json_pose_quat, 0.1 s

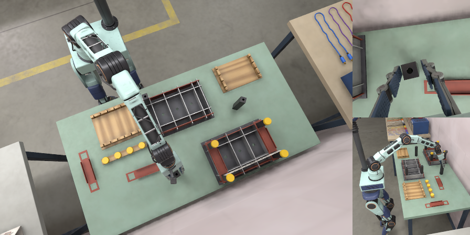R 766 162 957, 37 6 -93, 16 -99 0, 49. Base. Camera 723 160 2031, -20 10 -98, 38 92 2
{"arm": {"position": [0.766, 0.162, 0.957], "rotation": [0.017, -0.978, -0.081, -0.191], "gripper": 0.049}, "base": [0.000, 0.000, 0.000]}

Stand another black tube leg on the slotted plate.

{"arm": {"gripper": 0.009}}
